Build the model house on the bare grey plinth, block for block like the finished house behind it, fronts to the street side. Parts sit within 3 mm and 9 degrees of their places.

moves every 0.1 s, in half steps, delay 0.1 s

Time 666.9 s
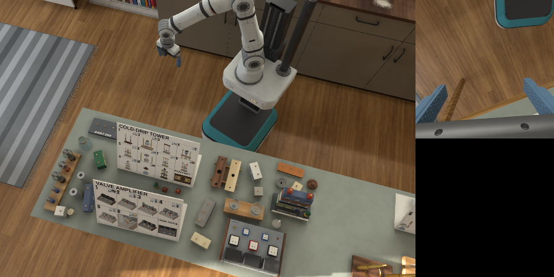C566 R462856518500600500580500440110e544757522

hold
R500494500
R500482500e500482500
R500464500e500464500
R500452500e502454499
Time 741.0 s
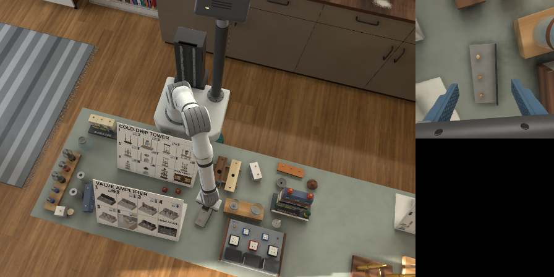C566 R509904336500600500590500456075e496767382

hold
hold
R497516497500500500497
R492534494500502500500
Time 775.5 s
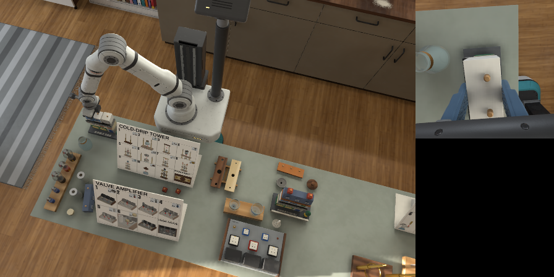C566 R361891455487599504526500597043e417754453

R490458492
R489466472
R486480452
R485492440
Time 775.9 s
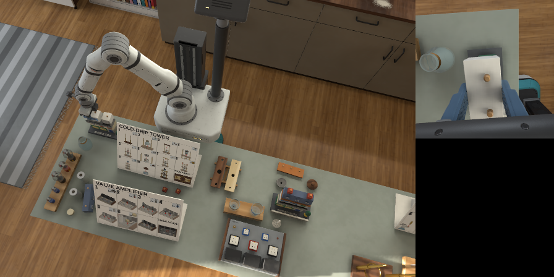C566 R358884451487599504526500596043e420752450

R493496438
R511498446
R528498456
R534498471
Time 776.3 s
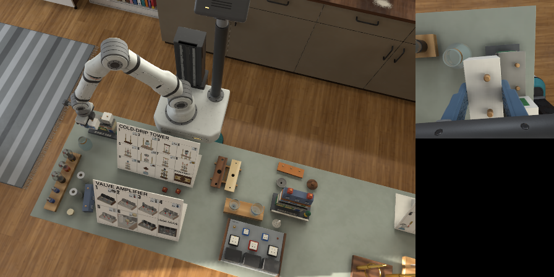C566 R360884438487599504526499596043e422751445

R531500482
R517500494
hold
hold
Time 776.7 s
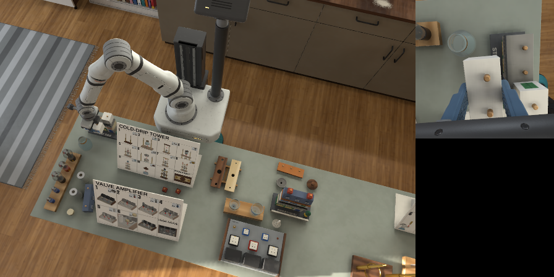C566 R364884436487599504526500597043e424750444

R500500500
R501500496
R501498479
R502498456500504500500
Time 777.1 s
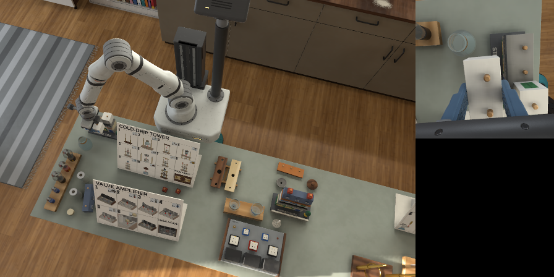C566 R364884435487599504526500596043e424750443

R502506425500510500500
R503522403500514500500
R504550398498518500500
R503576411498522500500
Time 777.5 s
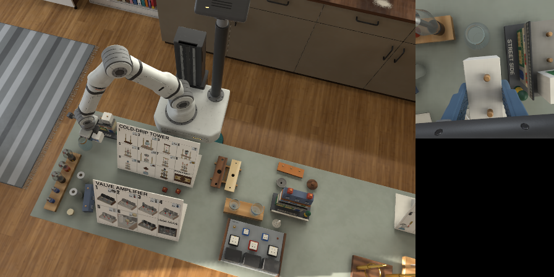C566 R365887419487599505534499594043e420754432

R503598436498522500500
R502610456498520500500
R503604477500516500500
R502586491500510500500
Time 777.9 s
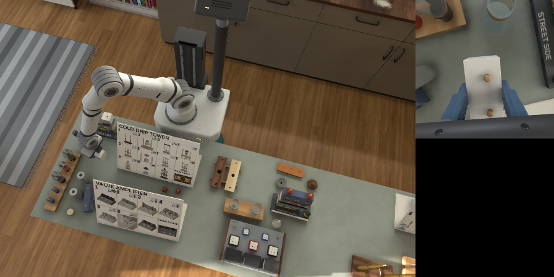C566 R365908406488599507548500588043e408769420

R503560497
R502540500498502500500
R500524500
R500516502
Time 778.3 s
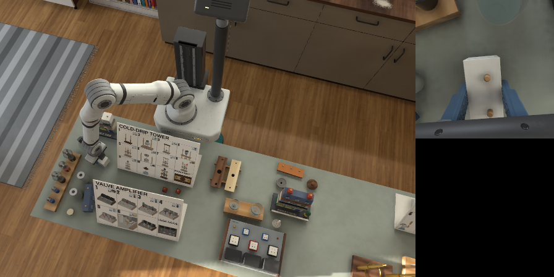C566 R365921405488599507551500586043e403777417

hold
hold
hold
R500500500500500500515
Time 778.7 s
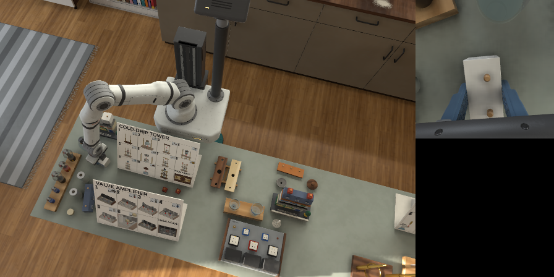C566 R365922405488599507551500586043e402778417

hold
hold
hold
hold
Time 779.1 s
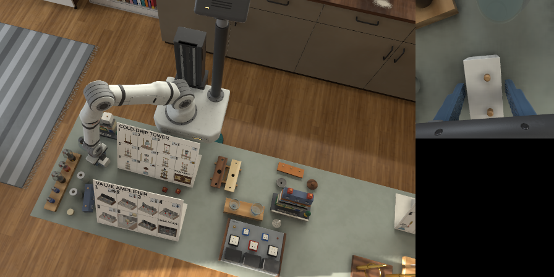C566 R365922405488599507551500586058e402778417

hold
R500478500
R500454502500502500500
R503422514500516500500
R507400529500532498504
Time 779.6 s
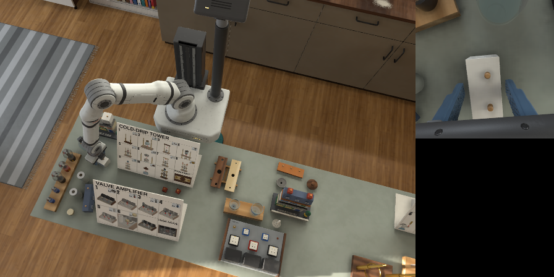C566 R365913406489599507555500584058e407771419

R512392551497552497500
R521398571494566493506
R526410588492576494500
R528420598493580496500
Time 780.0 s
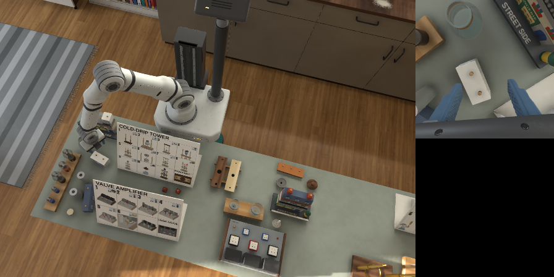C566 R369891420495600507586501551064e419755433

R529428602493582496500
R527432604493580496500
R528440606493572498500
R527452603496560499500
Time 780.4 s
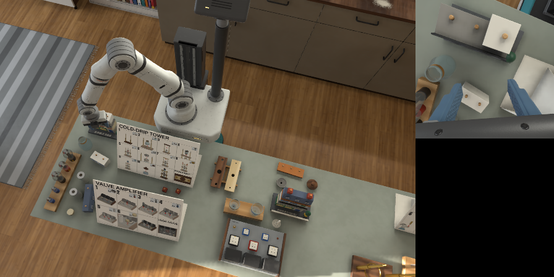C566 R375878439500600502600500502064e432745448

R519476580498542500500
R513498552500526500500
R504506526
R502504510
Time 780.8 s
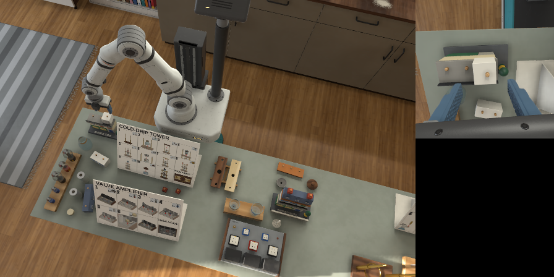C566 R378874454500600500597500474064e436743454

R500502502500500500500
R500500500
hold
R500502500500500500497
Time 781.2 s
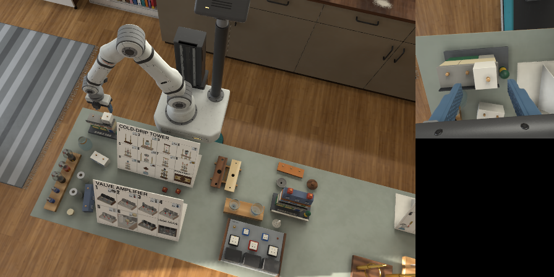C566 R379874455500600500597500474064e436743454

R499512494
R498528490
R497548488
R498562490
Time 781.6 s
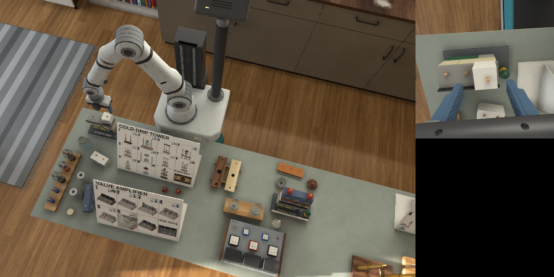C566 R378878453500600500597500474061e431745453

R499560494
R500550498500500500497
R502534500
R500522500
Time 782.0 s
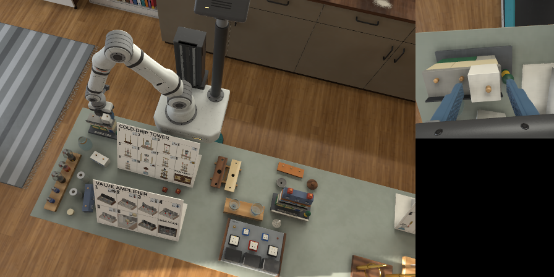C566 R378890452500600500597500474061e422751453

R500510500500500500460
R500504500500500500460
R500502500500500500460
R500500500500500500490
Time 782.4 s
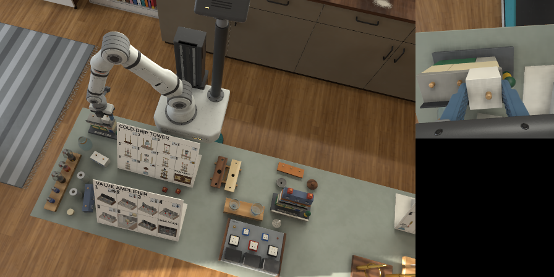C566 R378892452500600500597500474044e420752453

R500500500500500500490
R500500500500500500490
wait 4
R500498500500498500500
R500498500500492500500
R500498500500484500500
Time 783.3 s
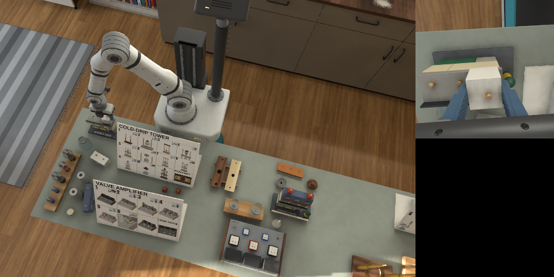C566 R378892452500600500597500477043e421751453

R500498500500472500500
R500498498500460500500
R500500498500446500500
R500500498500434500500
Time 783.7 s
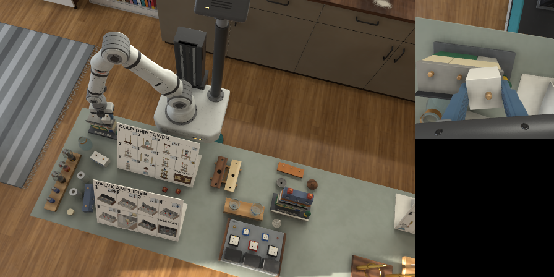C566 R378892452500600500600500505043e421751453

R501500498500428500500
R501498498500424500500
R501498498500424500500
R501500498500426500500
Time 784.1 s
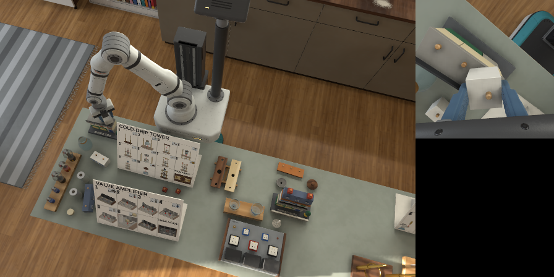C566 R378892452500600500582500557043e421751452

R501500498500426500500
R501500498500428500500
R502498500500438500500
R502498500500450500500
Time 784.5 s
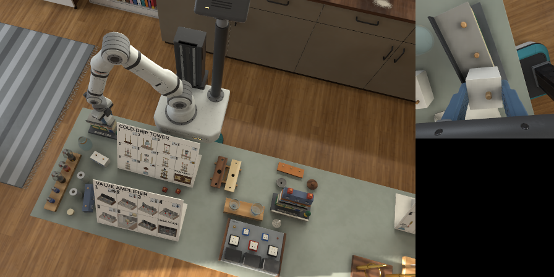C566 R378892451500600500544500590043e421751452

R502500500500466500500
R502502500500480500500
R500502500500490500500
R500502500
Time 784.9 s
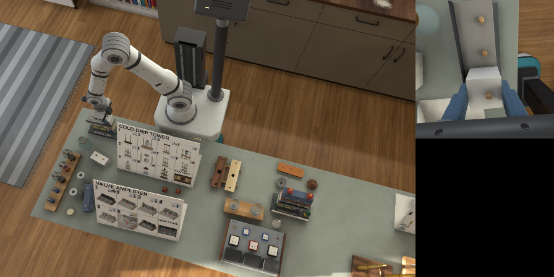C566 R379892451500600500526500596043e421751452

R500502500
hold
hold
R500502500500500500515
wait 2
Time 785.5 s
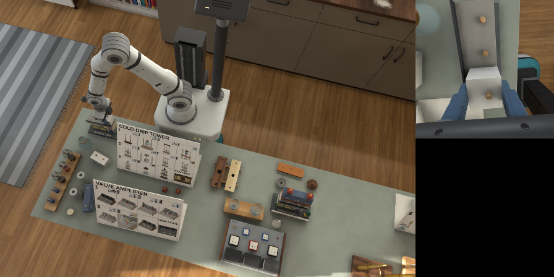C566 R379892451500600500526500597047e421751452

hold
hold
hold
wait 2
R500480500
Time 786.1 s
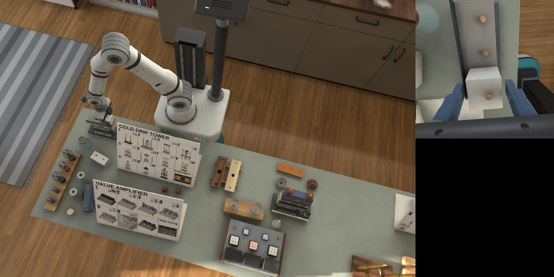C566 R379892451500600500526500596058e420752452

R500456498
R496434484500504502500
R490428465501506504504
R478450433501510506500
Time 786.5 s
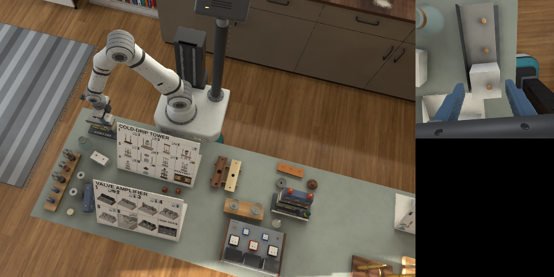C566 R378880447498600500529500596058e431746450

R471484406503514505506
R467516391503516505500
R464534387502516508500
R468550393502516508500
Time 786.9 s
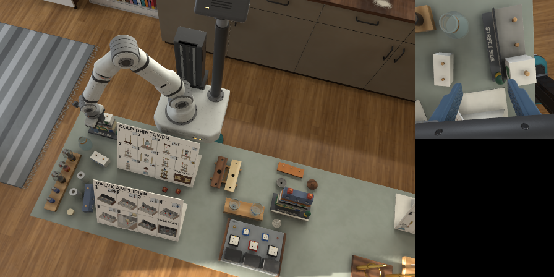C566 R372880429495600503538499593064e427748439

R470562400502516508500
R473576416502516508500
R480584435502512508503
R489574462501508504500
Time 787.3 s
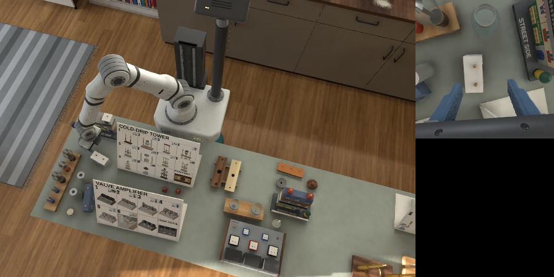C566 R366896408489599507549499587064e416760425

R496554484499504502500
R500528498499502502500
hold
hold
